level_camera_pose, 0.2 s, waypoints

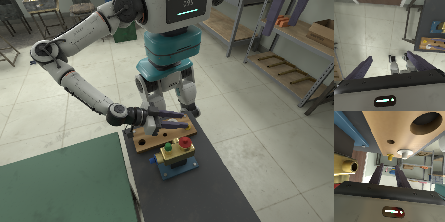R 53 535 440, 87 43 24, -27 0 96, 42. L 373 236 595, 0 100 0, -84 0 -54, 128. Base. Camera 610, -1 74 68, 100 2 0
R513634360587543524473500596042 L593559399500600500416500446128 B500500500

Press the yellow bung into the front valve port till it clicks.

R515637360 L593559398
